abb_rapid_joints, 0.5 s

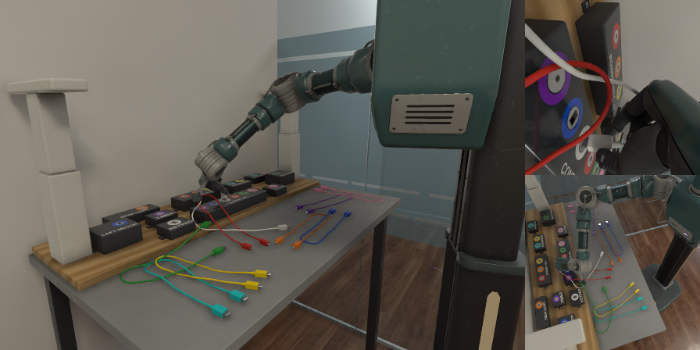R joints 81 35 -121 81 36 -89 70, 583 -337 91, -25 -72 -64, 94 -34 1, 5, tips 15 32 125, 16 59 126, 7 44 67, -10 40 59, -21 40 53. Torso joints 753. Base. Camera 114 625 402, 31 -92 -23, -95 -31 -1
MoveAbsJ [81.4,35.0,-121.1,81.0,35.6,-88.7,69.9], vmax, fine, tool0;
g_MoveTo 4.8;
Set_thumb [14.9,31.6,124.5];
Set_index [15.6,58.7,125.9];
Set_middle [6.7,44.2,66.8];
Set_ring [-9.7,40.2,59.0];
Set_little [-21.3,40.1,53.4];
Set_torso [752.8];
Set_base [0.0,0.0,0.0];

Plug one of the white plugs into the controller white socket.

MoveAbsJ [81.8,35.0,-122.2,82.4,36.0,-89.3,71.3], vmax, fine, tool0;
g_MoveTo 0.0;
Set_thumb [16.9,51.7,117.5];
Set_index [19.7,37.7,117.9];
Set_middle [6.7,45.3,62.8];
Set_ring [-9.7,41.2,56.9];
Set_little [-21.5,41.9,51.1];
Set_base [-0.1,0.0,0.0];
